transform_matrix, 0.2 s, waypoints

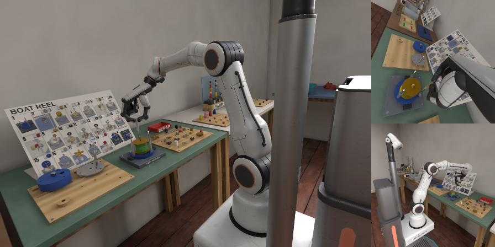R 651 22 159, 3 7 -100, 52 85 7, 0, tips 25 51 154, 26 79 157, 9 64 89, -15 60 79, -31 60 73. Base. Camera -160 533 426, 66 -69 -30, -74 -67 -8
matrix: -0.857 0.515 0.027 0.651 0.516 0.854 0.065 0.022 0.011 0.069 -0.998 0.159; gripper: 0.000; thumb: 0.025 0.051 0.154; index: 0.026 0.079 0.157; middle: 0.009 0.064 0.089; ring: -0.015 0.060 0.079; little: -0.031 0.060 0.073
base: 0.000 0.000 0.000

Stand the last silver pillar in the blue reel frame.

matrix: -0.857 0.515 0.025 0.651 0.516 0.854 0.065 0.023 0.012 0.069 -0.998 0.135; thumb: 0.025 0.055 0.152; index: 0.027 0.075 0.154; ring: -0.015 0.061 0.079; little: -0.030 0.060 0.073
